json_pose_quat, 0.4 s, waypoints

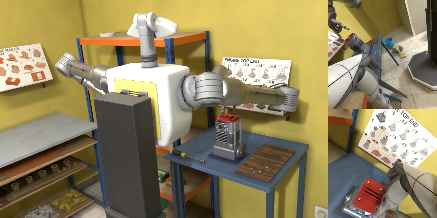R 587 -49 281, -2 2 -100, 99 -10 -2, 72, tips 9 -9 133, 16 111 135, 6 47 85, -11 44 72. L 311 360 116, 0 0 -100, -30 95 0, 74, tips 9 10 133, 16 -112 134, 6 -47 81, -11 -43 72. Base. Camera -827 -788 817, 73 61 -31, 62 -78 -8
{"right": {"position": [0.587, -0.049, 0.281], "rotation": [0.015, -0.743, -0.669, 0.001], "gripper": 0.072, "thumb": [0.009, -0.009, 0.133], "index": [0.016, 0.111, 0.135], "middle": [0.006, 0.047, 0.085], "ring": [-0.011, 0.044, 0.072]}, "left": {"position": [0.311, 0.360, 0.116], "rotation": [0.001, -0.152, 0.988, 0.002], "gripper": 0.074, "thumb": [0.009, 0.010, 0.133], "index": [0.016, -0.112, 0.134], "middle": [0.006, -0.047, 0.081], "ring": [-0.011, -0.043, 0.072]}, "base": [0.000, 0.000, 0.000]}

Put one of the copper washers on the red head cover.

{"right": {"position": [0.600, -0.066, 0.281], "rotation": [0.015, -0.730, -0.683, 0.002], "gripper": 0.060, "thumb": [0.010, 0.000, 0.134], "index": [0.016, 0.102, 0.135], "middle": [0.007, 0.047, 0.080]}, "left": {"position": [0.311, 0.359, 0.117], "index": [0.017, -0.113, 0.134]}}
